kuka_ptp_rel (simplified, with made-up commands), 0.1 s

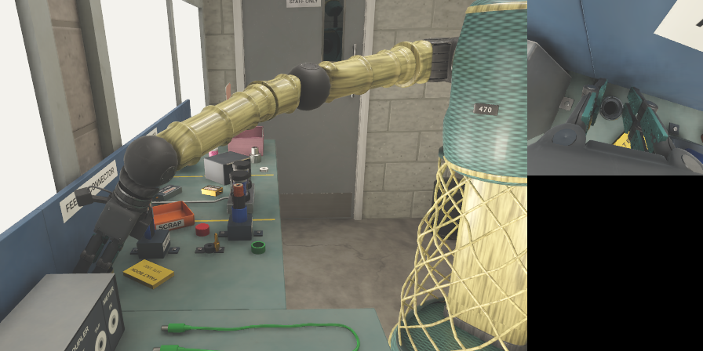R joints 86 10 76 26 72 63 65, 1150 -268 68, 42 -35 -84, -64 -77 0, 37. Torso joints 689. Base. Camera 1304 413 449, -60 -73 -33, -77 64 -3

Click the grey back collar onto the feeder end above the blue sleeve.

PTP_REL {A1 0.48, A2 0.68, A3 -0.19, A4 1.73, A5 -0.21, A6 0.49, A7 0.95}
GRIP(0.1)
